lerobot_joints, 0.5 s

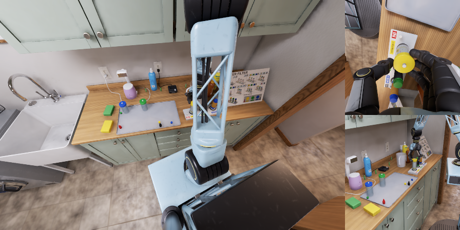R joints 4 20 -29 130 20 32 -46, 485 -237 1048, 3 -1 -100, 100 -3 3, 50, tips 0 -33 175, 30 26 177, 0 40 179, -30 27 177. Torso joints 591. Camera 6 173 1733, 53 -24 -81, -41 -91 0
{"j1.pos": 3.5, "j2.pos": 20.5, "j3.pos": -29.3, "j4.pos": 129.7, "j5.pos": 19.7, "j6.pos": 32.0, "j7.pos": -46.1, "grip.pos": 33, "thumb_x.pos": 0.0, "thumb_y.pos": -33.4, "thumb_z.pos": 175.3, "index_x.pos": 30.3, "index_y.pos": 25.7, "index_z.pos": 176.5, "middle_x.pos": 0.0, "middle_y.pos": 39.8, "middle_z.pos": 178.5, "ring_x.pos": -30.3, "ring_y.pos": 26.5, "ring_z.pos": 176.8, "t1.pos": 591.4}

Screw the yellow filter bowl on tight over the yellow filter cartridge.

{"j1.pos": -9.1, "j2.pos": 23.6, "j3.pos": -42.7, "j4.pos": 129.9, "j5.pos": 27.4, "j6.pos": 34.0, "j7.pos": 1.7, "grip.pos": 23, "thumb_x.pos": 0.0, "thumb_y.pos": -23.2, "thumb_z.pos": 173.2, "index_x.pos": 30.3, "index_y.pos": 24.2, "index_z.pos": 176.2, "middle_x.pos": 0.0, "middle_y.pos": 23.0, "middle_z.pos": 175.6, "ring_x.pos": -30.3, "ring_y.pos": 24.2, "ring_z.pos": 176.1, "t1.pos": 591.4}
